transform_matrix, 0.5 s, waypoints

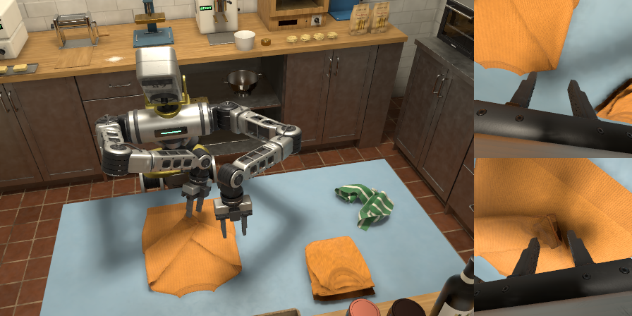R 301 44 873, 23 -22 -95, -66 68 -32, 45. L 507 158 962, 15 -1 -99, 0 100 -1, 51. Base. Camera 1356 33 1932, -78 13 -62, 18 98 -2
right matrix: -0.712 -0.665 0.226 0.301 -0.702 0.676 -0.225 0.044 -0.003 -0.319 -0.948 0.873; gripper: 0.045
left matrix: -0.988 -0.001 0.152 0.507 -0.003 1.000 -0.008 0.158 -0.152 -0.008 -0.988 0.962; gripper: 0.051
base: 0.000 0.000 0.000

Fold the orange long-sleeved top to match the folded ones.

right matrix: -0.802 -0.587 0.106 0.296 -0.597 0.791 -0.133 0.050 -0.005 -0.170 -0.985 0.910
